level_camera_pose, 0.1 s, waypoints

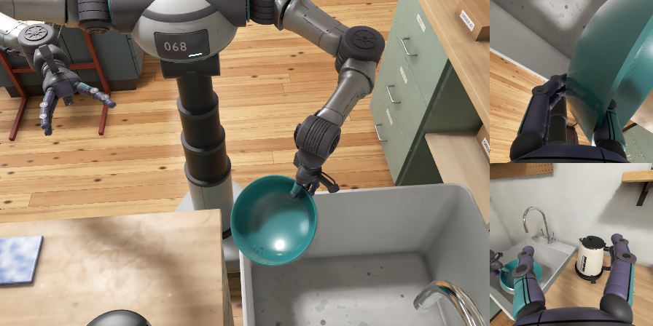R -263 474 463, 53 7 -84, -84 -6 -54, 83, tips 0 -50 96, 8 49 97, -8 49 97. L 98 759 500, -9 99 -6, -79 -10 -60, 0, tips 0 3 92, 8 -5 98, -8 -5 98. Camera 868, -2 79 61, 100 3 0
R434619366553507416416494446083t500500500i500500500m500500500 L524690375491599494421490440000t500500500i500500500m500500500

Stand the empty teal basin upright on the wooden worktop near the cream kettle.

R434618366 L498696373473592471434460437000t500481484i500524483m500521487
